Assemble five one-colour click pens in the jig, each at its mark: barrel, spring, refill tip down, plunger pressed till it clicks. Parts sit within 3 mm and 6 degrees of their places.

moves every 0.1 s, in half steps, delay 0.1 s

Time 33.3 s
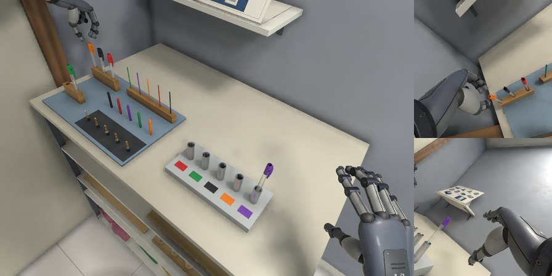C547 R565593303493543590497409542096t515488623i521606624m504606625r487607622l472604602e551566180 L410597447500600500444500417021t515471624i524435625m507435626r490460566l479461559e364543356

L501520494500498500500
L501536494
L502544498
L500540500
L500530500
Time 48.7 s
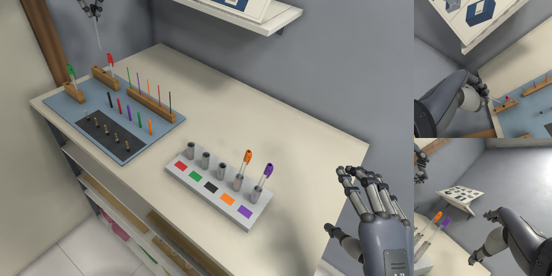C547 R565593303493542590497409542096t515488623i521606624m504606625r487607622l472604602e551566180 L427570431501600500439501420003t515463624i524445626m506445625r490459561l479460555e358534354

L578506424500520498500
L579512422500520498500
L579516422500520498500
L579516422500520498500
L579516422500520500500e522504511
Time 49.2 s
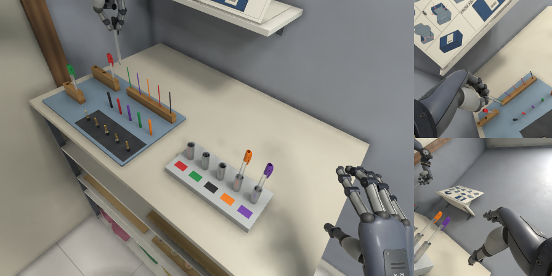C547 R565593303493542590497409542096t515488623i521606624m504606625r487607622l472604602e551566180 L446573412502600501427502432003t515463624i524445626m506445625r490459561l479460555e359536355

L579516420500520500500e530508514
L581514421500522498500e532512513
L579516422498522498500
L579514422500520500500
L579516422500520500500
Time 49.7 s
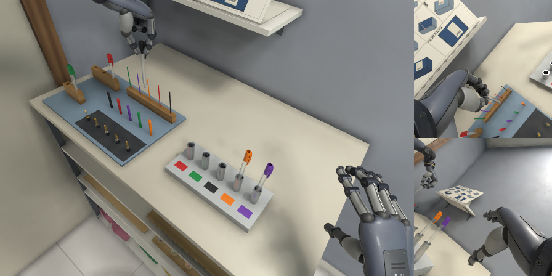C547 R565593303493543590497409542096t515488623i521606624m504606625r487607622l472604602e551566180 L468577391502600500415502447003t515463624i524445626m506445625r490459561l479460555e367539358

L579516422500520498500
L579516422500520498500
L579514422500520498500
L579514422500520498500
L579516420500520498500e574514505
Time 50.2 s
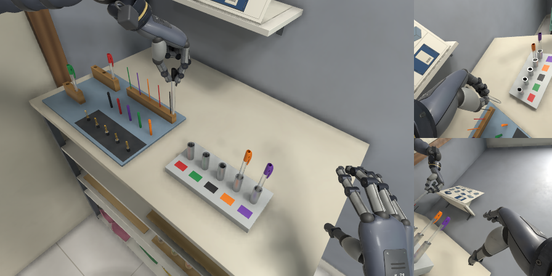C547 R565593303493543590497409542096t515488623i521606624m504606625r487607622l472604602e551566180 L489581370503600500407503464003t515463624i524445626m506445625r490459561l479460555e383545361

L579516420500520498500
L579514422502520498500
L578514424502520500500
L572514429500518500500t501497499l500500499
L563512436500516498500
